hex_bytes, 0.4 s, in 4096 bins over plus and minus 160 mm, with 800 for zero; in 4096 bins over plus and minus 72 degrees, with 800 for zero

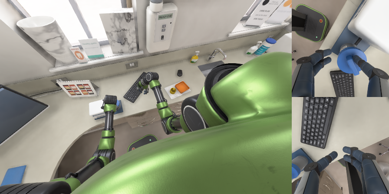R -26 774 457, 0 100 0, 99 0 -12, 13, tips 0 -16 145, 12 14 146, -12 14 146. L -287 823 332, 1 100 -1, -71 2 70, 53, tips 0 40 145, 12 -30 147, -12 -30 147. Base. Head -27 62. Camera 949, 0 89 46, 100 0 0

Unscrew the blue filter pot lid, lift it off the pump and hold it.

7F57F77FB800800800E5E8008008008008008008008008006D679B7FB81D80792B9438007D4802800800800800800800801804801800800
